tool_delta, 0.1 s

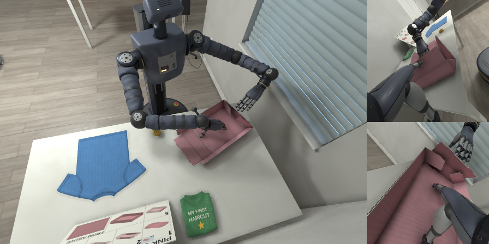R 210 896 506, 0 100 -2, 87 1 50, 96, tips 1 -29 112, 25 135 106, 1 144 111, -16 136 106, -37 122 88. L 429 816 661, -13 98 -13, 72 19 66, 96, tips 16 31 114, 25 -138 103, 5 -143 112, -17 -139 104, -37 -122 87. Base. Camera 1677, 4 85 53, 100 -5 0

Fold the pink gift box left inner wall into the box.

R498498513503502500500t498503501i500500500m498493506r500500500l500500501 L498497506498500500500t500500500i500500500m498501500r500500500l500500500 B500500500
